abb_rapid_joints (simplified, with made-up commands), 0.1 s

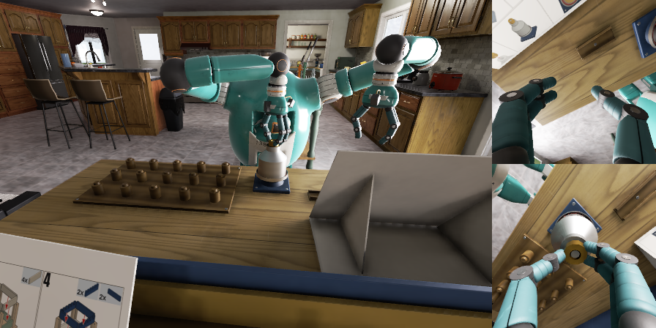R joints 120 46 -66 121 -73 94 -116, 339 -19 164, 1 -1 -100, 76 65 0, 24, tips 0 -20 144, 12 22 146, -12 20 146. L joints 140 89 -99 117 -65 89 -77, 422 265 205, 1 0 -100, -65 -76 0, 52, tips 0 35 146, 12 -34 147, -12 -34 147. Torso joints 413. Base. Camera 1097 -114 423, -91 0 -42, 0 100 0
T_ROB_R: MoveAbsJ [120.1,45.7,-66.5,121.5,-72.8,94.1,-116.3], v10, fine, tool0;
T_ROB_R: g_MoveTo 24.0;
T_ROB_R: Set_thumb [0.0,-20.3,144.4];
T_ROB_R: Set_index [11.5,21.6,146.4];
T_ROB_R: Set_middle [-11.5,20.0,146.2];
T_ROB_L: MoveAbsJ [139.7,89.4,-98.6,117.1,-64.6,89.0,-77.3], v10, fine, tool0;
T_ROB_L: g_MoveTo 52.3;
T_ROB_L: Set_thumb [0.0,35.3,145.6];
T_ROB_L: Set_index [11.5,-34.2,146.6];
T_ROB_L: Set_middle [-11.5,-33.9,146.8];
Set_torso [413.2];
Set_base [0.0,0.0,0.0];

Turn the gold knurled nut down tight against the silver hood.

T_ROB_R: MoveAbsJ [122.7,46.5,-69.4,121.4,-71.6,91.5,-93.0], v150, fine, tool0;
T_ROB_R: g_MoveTo 9.4;
T_ROB_R: Set_thumb [0.0,7.8,130.0];
T_ROB_R: Set_index [11.5,-4.3,136.0];
T_ROB_R: Set_middle [-11.5,-4.3,135.5];
T_ROB_L: MoveAbsJ [139.6,89.4,-98.6,117.1,-64.6,88.9,-77.3], v10, fine, tool0;
T_ROB_L: g_MoveTo 53.1;
T_ROB_L: Set_thumb [0.0,35.5,145.6];
T_ROB_L: Set_index [11.5,-34.7,146.6];
T_ROB_L: Set_middle [-11.5,-33.8,146.8];
Set_base [-0.1,0.0,0.0];
